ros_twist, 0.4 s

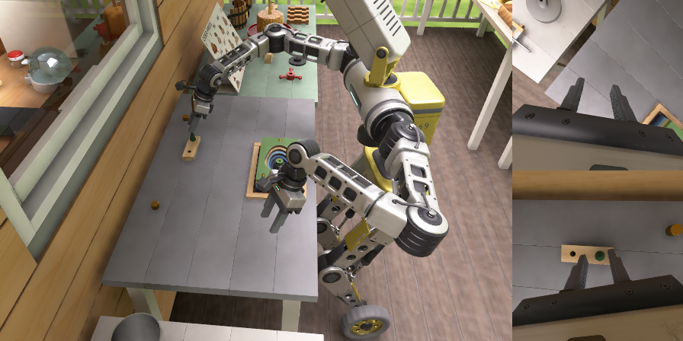R 617 -211 87, 41 3 -91, 8 -100 0, 35. L 397 332 169, 36 11 -93, 30 -95 0, 45. Base. Camera 480 1007 956, -5 -74 -67, -100 9 -2

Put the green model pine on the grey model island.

right_twist: {linear: {x: 0.000, y: 0.000, z: -0.007}, angular: {x: 0.00, y: 0.00, z: 0.00}}
right_gripper: {position: 0.035}
left_twist: {linear: {x: 0.000, y: 0.000, z: 0.000}, angular: {x: 0.00, y: 0.00, z: 0.00}}
left_gripper: {position: 0.045}
cmd_vel: {linear: {x: 0.000, y: 0.000}, angular: {z: 0.000}}
